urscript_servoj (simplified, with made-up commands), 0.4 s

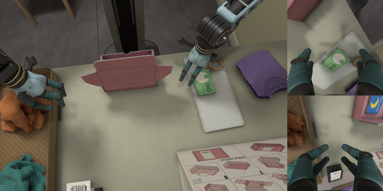R joints 93 68 -94 110 95 -71 -50, 482 -242 948, 17 26 -95, -4 97 25, 31, tips 18 -23 131, 19 24 131, -19 23 131, -19 -23 132. L joints 92 68 -106 125 82 -78 17, 383 247 866, 0 0 -100, -77 64 0, 112, tips 19 66 131, 19 -66 131, -19 -67 131, -19 67 131. Torso joints 674. Base. Camera 694 28 1507, -33 2 -94, 12 99 -2
right: servoj([1.6151, 1.1948, -1.6330, 1.9272, 1.6602, -1.2425, -0.8722])
right: rq_move(184)
right: set_thumb([0.018, -0.023, 0.131])
right: set_index([0.019, 0.024, 0.131])
right: set_middle([-0.019, 0.023, 0.131])
right: set_ring([-0.019, -0.023, 0.132])
left: servoj([1.5976, 1.1891, -1.8577, 2.1738, 1.4271, -1.3527, 0.3007])
left: rq_move(0)
left: set_thumb([0.019, 0.066, 0.131])
left: set_index([0.019, -0.066, 0.131])
left: set_middle([-0.019, -0.067, 0.131])
left: set_ring([-0.019, 0.067, 0.131])
set_torso([0.674])
set_base([0.000, 0.000, 0.0000])

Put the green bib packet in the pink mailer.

right: servoj([1.6150, 1.1947, -1.6332, 1.9277, 1.6590, -1.2424, -0.8717])
right: rq_move(185)
right: set_thumb([0.018, -0.023, 0.132])
right: set_index([0.019, 0.023, 0.131])
right: set_middle([-0.019, 0.024, 0.131])
left: servoj([1.5564, 1.1938, -1.8435, 2.0784, 1.4253, -1.3231, 0.5545])
left: set_ring([-0.019, 0.066, 0.131])
set_base([0.000, 0.000, -0.0001])
